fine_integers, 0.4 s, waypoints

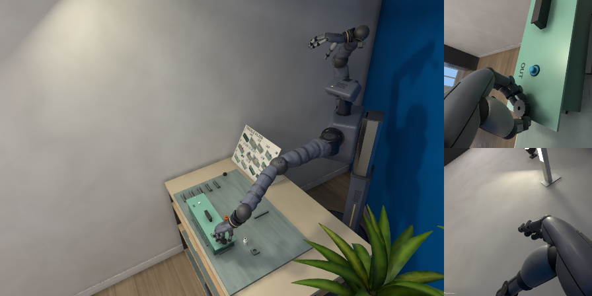R 221 8 826, 68 7 -73, 59 54 60, 96, tips 15 -12 123, 21 106 124, 4 106 125, -13 107 122, -28 104 102. L 401 850 109, -5 24 -97, -98 -22 0, 25, tips 15 -24 125, 25 -64 125, 6 -64 125, -9 -40 58, -21 -39 53. Base. Camera -142 1558 1219, 48 -70 -53, -85 -52 -10
22135,782,82564,11494,21766,5448,9600,1494,-1205,12306,2111,10565,12424,395,10633,12532,-1254,10669,12163,-2814,10436,10223,40069,85030,10853,-23168,18606,2838,2500,1520,-2411,12479,2468,-6402,12456,604,-6421,12546,-929,-3959,5842,-2149,-3937,5298,0,0,0

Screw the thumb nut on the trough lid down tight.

22226,840,82549,11495,21768,5439,9600,1492,-1200,12307,2113,10562,12425,393,10631,12533,-1256,10666,12164,-2815,10434,10224,39916,85098,10583,-29153,10741,1348,3035,1448,-2293,12426,2491,-6759,12484,604,-6702,12562,-938,-3954,5855,-2080,-4004,5251,-12,1,3
